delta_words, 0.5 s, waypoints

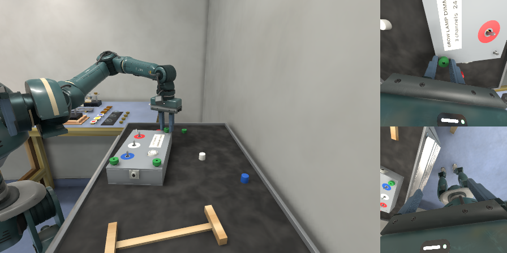R -386 157 313, 0 100 0, -71 0 -70, 110. L -83 295 724, 1 100 1, -92 0 39, 29. Base. Camera 1457, 1 37 93, 100 -3 0

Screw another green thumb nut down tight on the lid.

R right 0 L down 1 cw 16 close 17 B500500500
